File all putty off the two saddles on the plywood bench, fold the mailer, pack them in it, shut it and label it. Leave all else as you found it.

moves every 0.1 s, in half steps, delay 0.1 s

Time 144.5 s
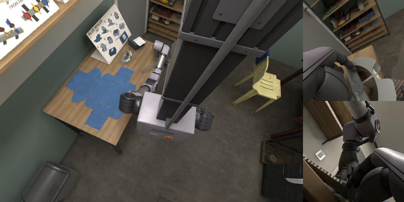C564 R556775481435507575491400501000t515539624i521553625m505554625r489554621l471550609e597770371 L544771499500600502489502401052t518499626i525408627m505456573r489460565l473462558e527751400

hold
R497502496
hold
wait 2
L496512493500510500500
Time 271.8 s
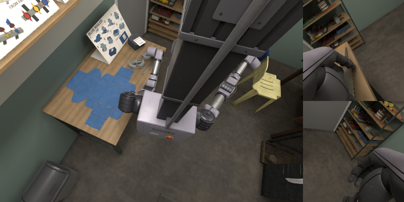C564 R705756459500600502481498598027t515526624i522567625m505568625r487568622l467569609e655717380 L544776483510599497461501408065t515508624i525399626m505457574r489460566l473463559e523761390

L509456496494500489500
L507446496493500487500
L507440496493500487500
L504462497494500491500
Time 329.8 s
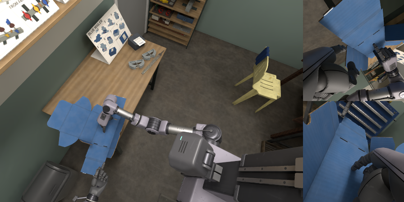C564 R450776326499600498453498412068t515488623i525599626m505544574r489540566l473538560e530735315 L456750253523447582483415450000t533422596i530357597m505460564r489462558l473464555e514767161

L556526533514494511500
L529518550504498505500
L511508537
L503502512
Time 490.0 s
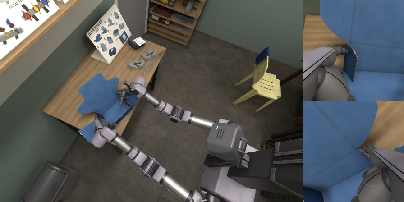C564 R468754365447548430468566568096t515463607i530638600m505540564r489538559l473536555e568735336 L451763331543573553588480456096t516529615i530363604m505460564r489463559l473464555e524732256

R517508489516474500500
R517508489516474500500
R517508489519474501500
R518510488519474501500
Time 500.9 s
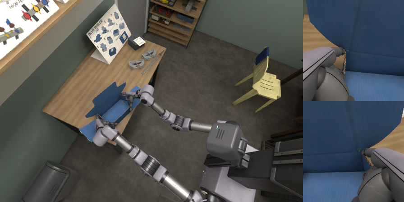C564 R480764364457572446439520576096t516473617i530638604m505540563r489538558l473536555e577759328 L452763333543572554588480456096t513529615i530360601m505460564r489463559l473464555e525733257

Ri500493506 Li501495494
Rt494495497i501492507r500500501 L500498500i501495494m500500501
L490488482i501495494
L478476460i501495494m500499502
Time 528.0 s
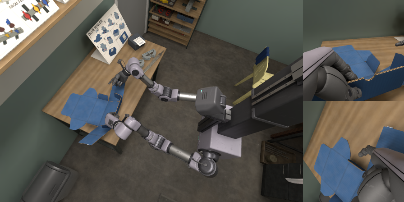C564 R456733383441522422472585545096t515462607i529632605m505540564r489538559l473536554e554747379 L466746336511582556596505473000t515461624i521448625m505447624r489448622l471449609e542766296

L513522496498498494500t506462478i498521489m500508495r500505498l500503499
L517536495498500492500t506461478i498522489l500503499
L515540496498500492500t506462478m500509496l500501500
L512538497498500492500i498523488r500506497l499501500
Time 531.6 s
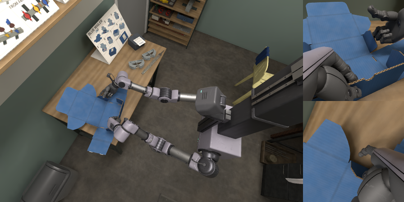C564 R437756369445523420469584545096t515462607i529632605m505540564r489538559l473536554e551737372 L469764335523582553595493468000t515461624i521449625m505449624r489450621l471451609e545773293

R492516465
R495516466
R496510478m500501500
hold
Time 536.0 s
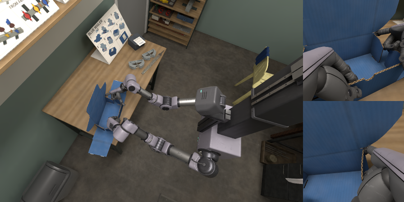C564 R459763364490566426410525535096t515462607i529634603m505540563r489537558l473536554e557761367 L469764335524582553595493468000t515461624i521449625m505449624r489450621l471451609e544773293

Rm500497504r500501500
Rm500499504
Rt501505505i499495506
Rt501512510m500502503
Rt502521514m500503502
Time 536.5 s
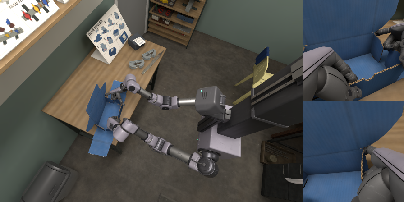C564 R459763364490567426409525534096t515463608i529634603m505539564r489538558l473536554e557761368 L469764335524582553595493468000t515461624i521449625m505449624r489450621l471451609e544773293

Rt503531514i499495506m500503501
Rt504541513i499495506
Rt503544511m500499499
Rt502544510m500495497
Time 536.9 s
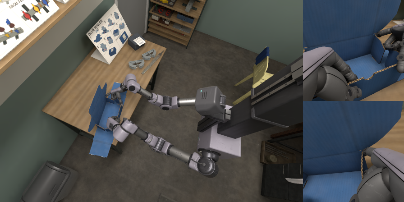C564 R460763364490566426410526535096t520476618i529634606m505543565r489538558l473536554e557761368 L468764335523582553595493468000t515461624i521449626m505449624r489450621l471451609e544773292

Rt502544507i499494505m500493497 Li498523488m500507496
Rt502545506i499494506m500493497
Ri499494506m500495499
hold
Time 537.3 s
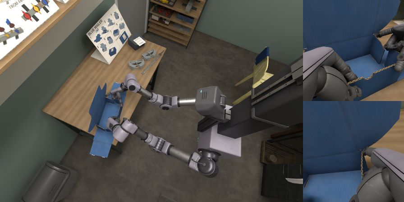C564 R460763364491566425409526534091t521482621i530638603m505538561r489538558l473536554e557761368 L468764335523582553595493469000t515460624i521448626m505449624r489450621l471451609e544773292

hold
Rt500497499i500500501m500506504
Rt499493497m500507503
Rt499488494m500507503
Rt499489493m500505504
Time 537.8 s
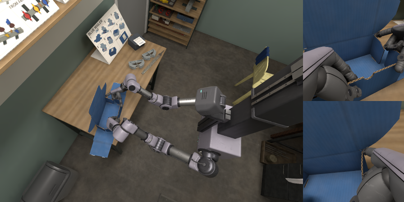C564 R460763364491566426409525534096t520478620i530640601m505541561r489538558l473536554e557761368 L468764335523582553595493469000t515460624i521448626m505449624r489450621l471451609e544773292

Rt499492494i500499501m500502506
Rt499500500m500500508r500499500
Rt500505504m500499507r500499501
Rt501506504m500497504
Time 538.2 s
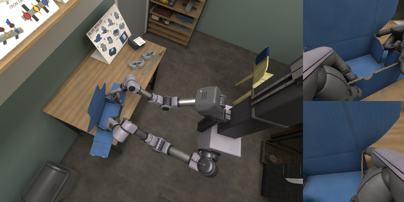C564 R459763364490567426409524535096t519468613i530641600m505544563r489538558l473536554e558762367 L468764335523582553595493469000t515460624i521448626m505449624r489450621l471451609e544773292

Rm500496502
Rm500495500r500501500
Rt500503502m500494499
Rt500507504m500494499
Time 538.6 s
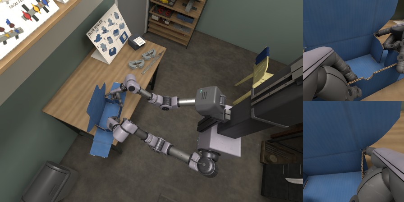C564 R459763364490567426409524534096t520473617i530641600m505541564r489537559l473536554e557761367 L468764335523582553595493468000t515460624i521448626m505449624r489450621l471451609e544773293

Rt501511505
R507514494498500501500m500498502r500500499
R507506496t501510504m500502503
R506500498
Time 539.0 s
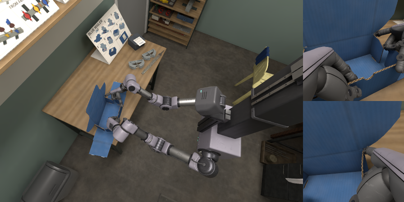C564 R459763364490566426409525534096t521475617i530641599m505537562r489538559l473536554e557761368 L468764335523582553595493468000t515460624i521448626m505449624r489450621l471451609e544773292

R500500500
R494500500t500503502m500503501
R487502499t500507503m500505500
R487504499t501510504m500503499 Lt506462478i498524487r500503499
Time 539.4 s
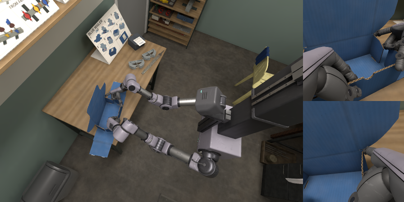C564 R459763364491566425409525534096t521477618i530641600m505539564r489538558l473536554e557760368 L468764335523582553595493468000t515460624i521448626m505449624r489450621l471451609e544773292

R493506498t501514505m500500499
R497510497t500510505m500497500
R497512497t499508504
R499514498
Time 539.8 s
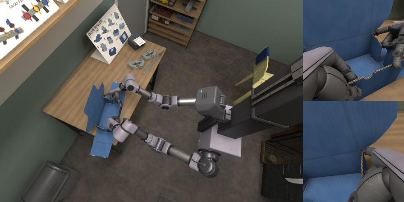C564 R458763363490566425409525534096t522475617i530641600m505541564r489538558l473536554e556759368 L468764335523582553595493469000t515460624i521448626m505449624r489450621l471451609e544773293

hold
R501512498
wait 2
Rt497499501i499493508
Rt497501502
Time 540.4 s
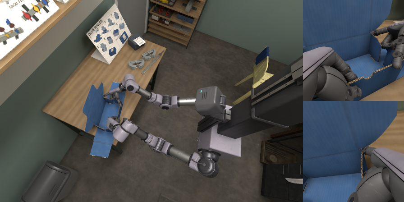C564 R457763364490566425409525534096t523473616i530641600m505540564r489538558l473536554e556759368 L468764335523582553595493469000t515460624i521448626m505449624r489450621l471451609e544773293

hold
Ri500496504
Rt496500500i501498502
Rt496503501i501498501
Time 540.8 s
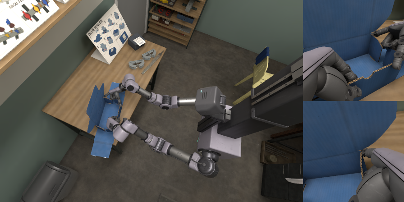C564 R457763364490566425409524534096t523473617i530637604m505540564r489538558l473536554e557759368 L468764335523582553595493469000t516460624i521448626m505449624r489451621l471451609e544773293

Rt497505502i501498502 Lt505463479i498525486
hold
hold
hold
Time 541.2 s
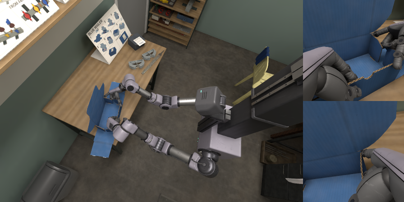C564 R457763364489566426409524535096t522472615i530637604m505540564r489538558l473536554e557759368 L468764335523582553595493469000t515460624i521448625m505449624r489451621l471451609e544773293

Rt500499500
Rt500498499i500499501
Ri500500499
Rt499502500i500501498m500501500
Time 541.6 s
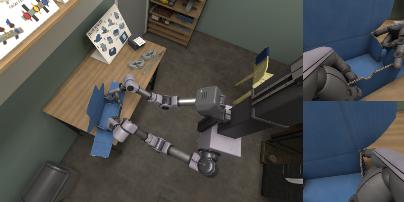C564 R457763364489566426409524535096t523470615i530638604m505540564r489538558l473536554e557759368 L468764335523582553595493469000t515460624i521448625m505449624r489451621l471451609e544773293

Rt500505502i500502498m500501501
Rt500507503i500503496m500501501
hold
Rt499501501i500499500m500499500
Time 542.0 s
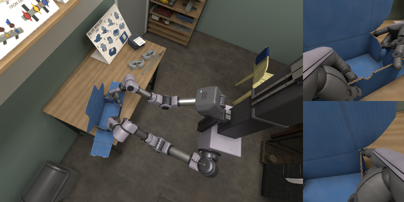C564 R457763364489566426409524534096t523470614i530640601m505541564r489538558l473536554e557759368 L468764335523582553595493469000t515460624i521448625m505449624r489451621l471451609e544773293

Rt499500501i500501498
Rt499499501i500502497m500498500
Rt499501502
Rt499503502m500499501
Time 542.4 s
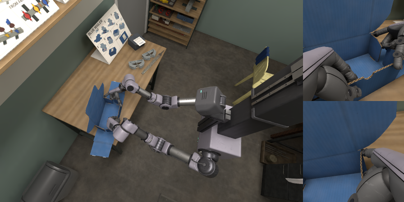C564 R457764364489566426409524534096t523469614i530640601m505540563r489538558l473536554e557759368 L468764335523582553595493469000t515460624i521448625m505449624r489451621l471451609e544773293

Ri500503497m500500501
R503508497
R502502499m500502500
R501496502t499505502i500501498m500502501
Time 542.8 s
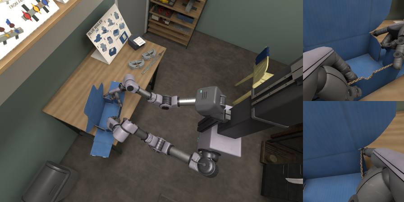C564 R457763364490566426409524534096t523470615i530642599m505539563r489538558l473536554e556759368 L468764335523582553595493469000t515460624i521448625m505449624r489451621l471451609e544773293

R501496502500496500500t500507503
R502498501499494498500t500508503i500502498
R502500499501492498500m500499500
R502502499501490498500t500503502
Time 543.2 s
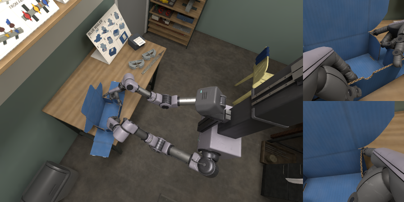C564 R457763364492566425409526532096t523474616i530643598m505541564r489538558l473536554e556757369 L468764335523582553595493469000t515460624i521448625m505449624r489451621l471451609e544773293

R502502501499490498500
R502504501501492498500
R502504499501490498500
R502504499501490498500
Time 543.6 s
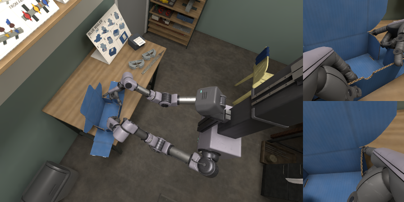C564 R457763364498566425408528527096t524475617i531645595m505540564r489538558l473536554e555754371 L468764335523582553595493469000t515460624i521448625m505449624r489451621l471451609e544773293

R502504499501490498500t498492496
R501506498499490498500
R503508495501492502500
R505510495501496504500t499498499
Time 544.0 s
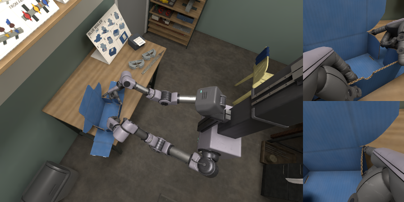C564 R457763365504567425407529521096t522470615i531646594m505540564r489538558l473536554e553750373 L468764335523582553595493469000t515460624i521448625m505449624r489451621l471451609e544773293

R504510493502496506500t500502501
R505510495502496506500
Rt500503501
Rt500504502
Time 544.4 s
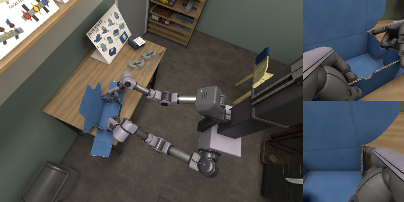C564 R457764365501568426405524521096t522469614i531646593m505540564r489538558l473536554e554753373 L468764335523582553595493469000t515460624i521448625m505449624r489451621l471451609e544773293

R502508493500498500500t500506503m500500499
Rt500508504
Rt500510506
Rt500511506m500499500
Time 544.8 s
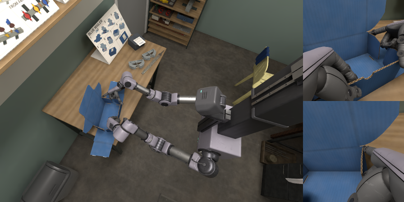C564 R457764365501568426405524521096t523470614i531646593m505540563r489538558l473536554e554753372 L468764335523582553595493469000t515460624i521448625m505449624r489451621l471451609e544773293

Rt499506504i499496505
Rt499507505i498488514m500500501
Rt499509505
Rt498508505i500493508
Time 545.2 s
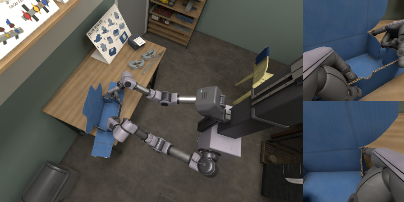C564 R457764365501568426405524521096t524473617i530641600m505540564r489538558l473536554e554753373 L468764335523582553595493469000t515460624i521448625m505449624r489451621l471451609e544773293

R504510493t497509504i502498501
Rt496509504i503500499
Rt496507504i504500500
Rt496506503i504498502
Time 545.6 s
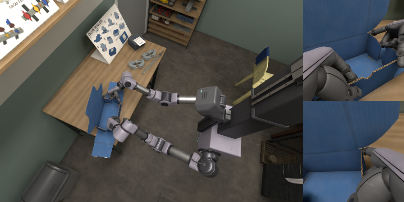C564 R457764365501568426405524520096t523474617i530639602m505540564r489538558l473536554e554753372 L468764335523582553595493469000t515460624i521448625m505449624r489451621l471451609e544773293

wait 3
Lt502476490i499516493m500504498r500501499
Lt500496499i500503499m500501500r500501500
Lt500501500i500499500m500499500r500499500
Ri499495505 Ll500499500
Ri499492507 Li500499500m500498500r500498500l500498500
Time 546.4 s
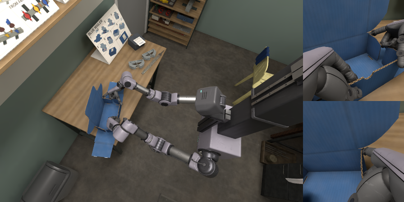C564 R457764365502568426405524520096t523473617i530639602m505540564r489538558l473536554e554753372 L468764335523582553595493469000t516462625i521447626m505449624r489451621l471451609e544773293

Ri499491507 Lt500500499i500499500r500498500
Ri499493507 Lt500503499i500496499m500496500r500495500l499495500
Rt496507504i500494505m500499500 Lt500507500i501489500m500492501r499489501l498491500
Ri500494505 Lt500512500i501487499m500488501r499489500l497487501
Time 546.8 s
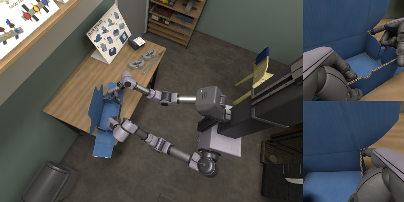C564 R457764365502568426405524520096t523474617i529634606m505540564r489538558l473536554e554752372 L469765336524582552595493468003t515464624i521445625m505446624r489448621l471448609e544773293

Lt500514500i501489500m500487501r499487501
Ri500495504m500501500 Lt499511499r499490500l498491500
Ri500496503 Lt500502500l499493500
Rt496507503i500494504m500502499 Lr500497500
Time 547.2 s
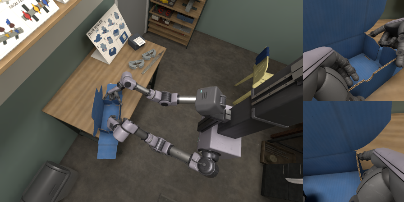C564 R457764365502568426405524520095t522475618i529629611m505540564r489538558l473536554e554753372 L469765336524582552595493468032t515478624i522431625m505432625r487433621l468435609e545773293

Ri500493505m500501500 Lt500496500
Ri500491506 Lt500498500
Ri500492506m500499501
hold
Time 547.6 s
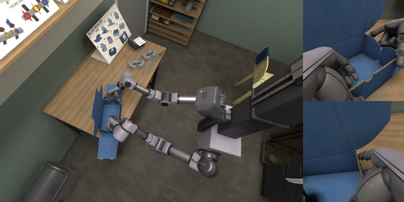C564 R457764365502568426405524520096t522474617i528628612m505541564r489538558l473536554e554752372 L469765336524582552595493468030t515476624i522431625m505431625r487430621l467430609e544773293

L502496499
L502494499
hold
hold
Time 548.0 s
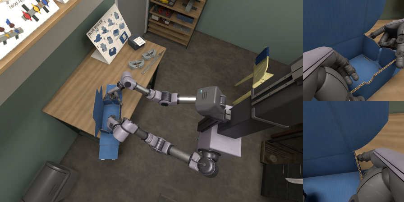C564 R457764365502568426405524520094t522474617i528626614m505540564r489538558l473536554e554752372 L469764336524582552595493468030t515476624i522431625m505431625r487430621l467430609e544772293

hold
hold
L503502497
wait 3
L504502499t500498500i500502500m500502500r500502500l501503500
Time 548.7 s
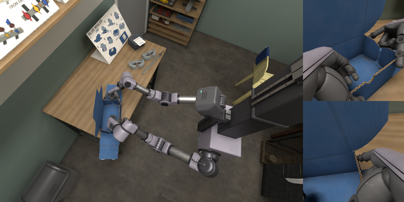C564 R457764365502568426405524520094t522474617i528626614m505540564r489538558l473536554e554753372 L469764335524582553595493468030t515476624i522431625m505431625r487430621l467430609e544773293

L506502498t500496500i500504500m500504500r500504500l501505500
L508500498t500496500m500504500r500505500l501505500
L507500496t500496500i500504500m500504500r500505500l501505500
L507502496t500496500i500504500m500504500r500505500l501505500
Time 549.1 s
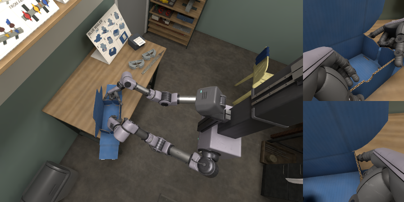C564 R457764365502568426405524520094t522474617i528625614m505540564r489538558l473536554e554753372 L470764335524582552595493468023t515473624i522434625m505435625r488435621l468435609e545773293

L508502498t500496500i500504500m500504500r500505500l501505500
L508500498t500496500i500504500m500504500r500505500l501506500
L508500498t500496500i500504500m500504500r500505500l501506500
L507502496t500496500i500504500m500504500r500505500l501506500
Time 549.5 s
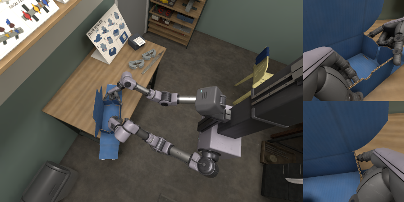C564 R457764365502568426405524520094t522474617i528625614m505540564r489538558l473536554e554753372 L471764335524582553595493468013t515468624i522439625m505439625r488441621l470442610e545774293

L508502498t500496500i500504500m500504500r500505500l501505500
L508500498t500496500i500504500m500505500r500505500
Lt499496500i500505500m500505500r500504500
Lt499496500i500502500m500505500r500503500
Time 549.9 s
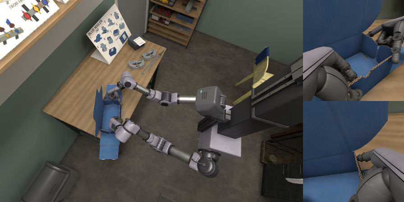C564 R457764365502568426405524520094t522474617i528625614m505540564r489538558l473536554e554753372 L472764334524582553595493468004t516463624i521443626m505445625r489447622l471447610e546774293

Lt500499500m500499500r500503500l500502500
Lt502485494i499509496m500502498
Lt504471485i499517492m500506496
L501504498t506462478i498522489m500510495
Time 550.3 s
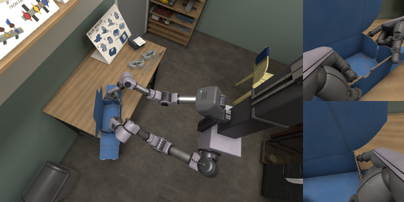C564 R457764365502568426405524520094t522474617i528625614m505540564r489538558l473536554e554753372 L472764334524582552595493468000t515461624i521445625m505448624r489450622l471449610e546774293

L501504498t505464479m500508496
L501506498i498522489m500509496
L501508498
hold
hold
